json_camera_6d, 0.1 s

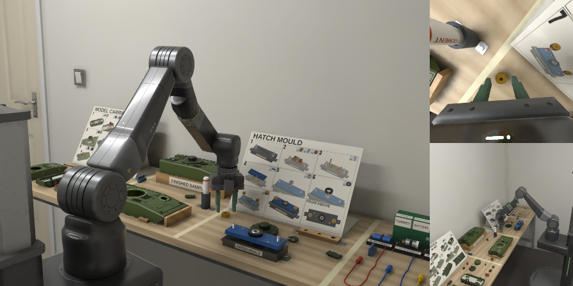R 38 225 1528, -3 97 22, 98 -1 18, 45. Base. Camera 593, 2 -97 -22
{"arm": {"position": [0.038, 0.225, 1.528], "rotation": [-0.174, -0.225, 0.959, 0.984, -0.013, 0.175], "gripper": 0.045}, "base": [0.000, 0.000, 0.000]}

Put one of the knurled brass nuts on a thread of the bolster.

{"arm": {"position": [0.037, 0.239, 1.531], "rotation": [-0.174, -0.226, 0.959, 0.984, -0.014, 0.175], "gripper": 0.045}, "base": [0.000, 0.000, 0.000]}
